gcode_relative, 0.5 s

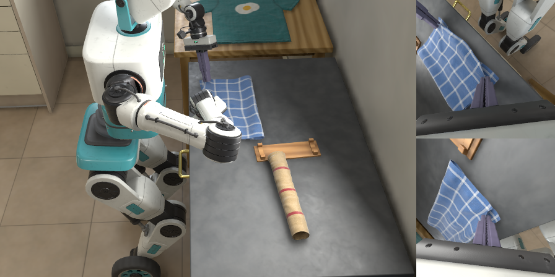R 300 -20 787, 13 43 -90, -74 -56 -38, 2. L 281 271 786, 16 -41 -90, -78 51 -37, 2. Base. Camera 276 -1199 1962, 0 70 -72, 100 -2 -1

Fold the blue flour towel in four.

T1 G91 G1 X-0.3 Y0.1 Z-0.5 A0.0 B0.0 C0.0 S26.4
T2 G91 G1 X-0.4 Y-0.2 Z-0.6 A0.0 B0.0 C0.0 S26.1
